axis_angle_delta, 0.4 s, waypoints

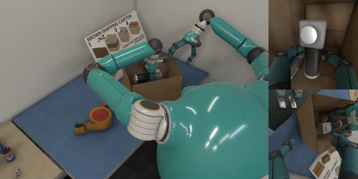R 493 -102 1029, -8 53 -85, 10 85 52, 100, tips 0 -59 145, 12 58 147, -12 58 147. L 484 69 950, 26 0 -96, -96 2 -26, 42, tips 0 30 145, 12 -29 147, -12 -29 146. Base. Camera -433 412 1786, 70 -20 -69, -28 -96 0

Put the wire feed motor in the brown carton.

right position: 0.0 0.0 0.0; gripper: 10.0; thumb: 0.0 0.0 0.0; index: 0.0 -0.1 0.0; middle: 0.0 -0.1 0.0
left position: -0.2 0.2 -6.8; rotation: -0.89 -0.40 -0.19 0.2; gripper: 2.8; thumb: 0.0 -2.8 -1.1; index: 0.0 2.1 -0.6; middle: 0.0 2.2 -0.6
base: 0.0 0.0 0.0
